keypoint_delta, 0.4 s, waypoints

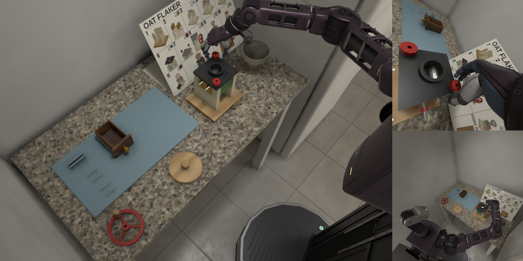R 71 824 780, 0 100 0, -100 0 0, 44, tips 13 10 104, 20 66 105, 5 67 105, -8 34 56, -18 33 50. Base. Camera 1001, 0 87 50, 100 0 0

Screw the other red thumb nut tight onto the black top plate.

R499500500477499524521499474t500508500i500496500m500495499r500500499l500500499 B500500500
